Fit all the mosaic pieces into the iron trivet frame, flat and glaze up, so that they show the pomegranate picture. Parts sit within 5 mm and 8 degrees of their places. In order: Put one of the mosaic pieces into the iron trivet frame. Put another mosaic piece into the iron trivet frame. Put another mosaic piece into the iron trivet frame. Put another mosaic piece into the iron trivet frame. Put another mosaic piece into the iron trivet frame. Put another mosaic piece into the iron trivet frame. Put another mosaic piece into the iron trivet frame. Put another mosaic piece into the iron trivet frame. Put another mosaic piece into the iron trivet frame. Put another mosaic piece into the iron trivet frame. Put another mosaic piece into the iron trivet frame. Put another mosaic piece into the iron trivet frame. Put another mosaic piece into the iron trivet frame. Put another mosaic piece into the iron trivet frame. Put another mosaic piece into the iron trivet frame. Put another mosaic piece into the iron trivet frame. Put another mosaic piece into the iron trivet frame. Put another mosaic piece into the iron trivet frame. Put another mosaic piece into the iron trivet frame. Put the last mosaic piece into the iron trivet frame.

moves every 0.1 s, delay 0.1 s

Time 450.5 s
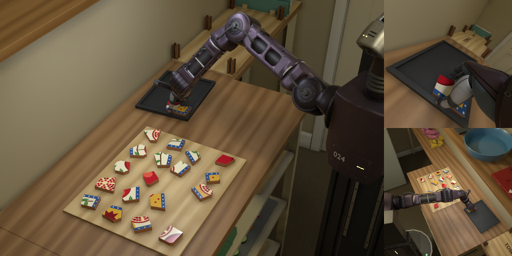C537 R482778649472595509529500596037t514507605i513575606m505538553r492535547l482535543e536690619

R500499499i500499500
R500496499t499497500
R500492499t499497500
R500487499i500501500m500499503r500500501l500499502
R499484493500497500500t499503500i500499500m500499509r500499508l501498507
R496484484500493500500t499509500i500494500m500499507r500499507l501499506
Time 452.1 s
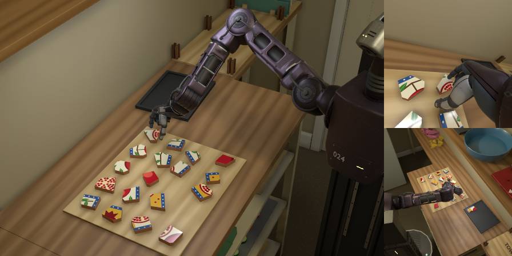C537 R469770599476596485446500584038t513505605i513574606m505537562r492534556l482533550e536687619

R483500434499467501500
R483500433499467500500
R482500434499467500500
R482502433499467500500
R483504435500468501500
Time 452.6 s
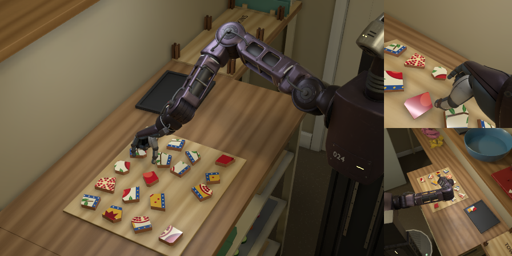C537 R461770567488596474410501543038t513505605i513574606m505537562r492534556l482533550e528696615

R484506439500470501500
R486508447500474501500
R489509459499480500500
R494507474499487500500
R498503488
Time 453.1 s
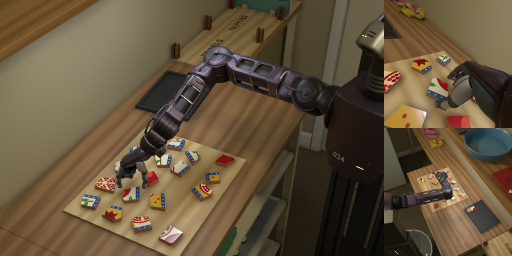C537 R454774541500596471400500500038t513505605i513574606m505537562r492534556l482533550e518713605

hold
hold
hold
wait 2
R500504501
R500508502
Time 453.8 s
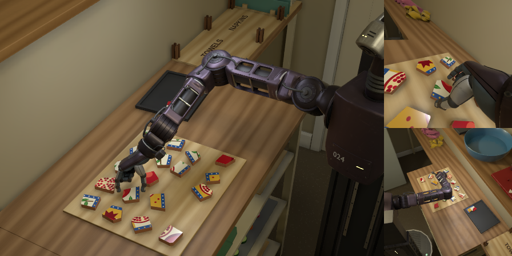C537 R454775540500595470400500499038t513505605i513574606m505537562r492534556l482533550e518713605

R500511501
R501509500501500500500
R501507499
Rt500504500i500497500
hold
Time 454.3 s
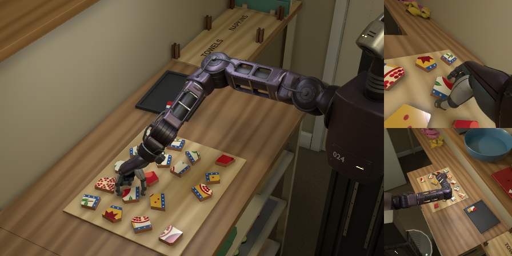C537 R454779541501596471400500499037t513506605i513573606m505537562r492534556l482533550e518715604

R501500500i500497500
Rt500503500i500497500
Rt500503500i500497500
Rt500503500i500497500
Rt500503500i500496500
Rt500500499i500500499
Rt500504499i501496499m500500499r500500499l500500499
Rt500510499i501492499m500500497r500500498l500500498
Rt501512499i501489499r500500497l501500498
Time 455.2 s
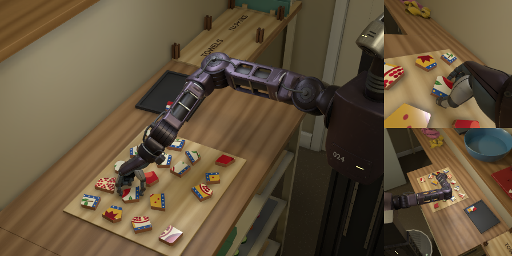C537 R454779541501596471400500499030t513511604i513568605m505537562r492534555l482533550e518715604

R501495499m500500497l501500498
R501491499t501513499i501487499m500500497r500500498l501500498
R501485499r500500498l500500498
R501482501m500500497r500500498l500500498
R502484510500505500500r500500498l500500498
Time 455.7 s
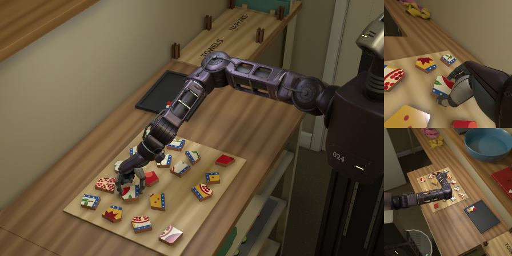C537 R454776541501596471400500499027t513512605i513567605m505537557r492534552l483533547e518714604

R504490522500511500500
R507495538500520500500m500500498r500500498l500501498
R510497552500527500500
R511497562500532500500
R512498567500535500500m500501498r499501499l500501499
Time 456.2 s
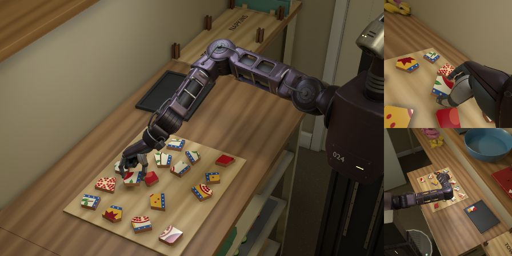C537 R456772554494596471402500521027t513513605i513567605m505537554r492533549l482534544e522705610

R511499568500536500500
R512500569500536500500e515481510
R511499568501536500500
R512499568501536500500r500501499
R511499569501537500500
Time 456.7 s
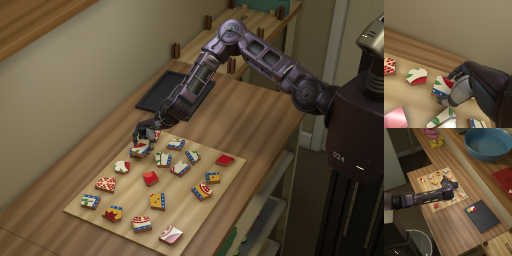C537 R460772587479595479430500571028t513512605i513567605m505538552r491534548l482535543e530693616

R511500569500537500500
R511499568500537500500
R511499567501536500500
R510500567501536499500
R510501566500535500500
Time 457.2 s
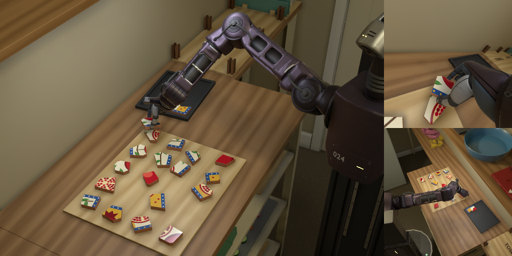C537 R465771624470595497490500599028t513512605i513567605m505538552r491535547l482535543e533690617

R509502563500534500500
R509503558501531500500
R507503546501525500500
R505503532501518500500
R503501517500510500500
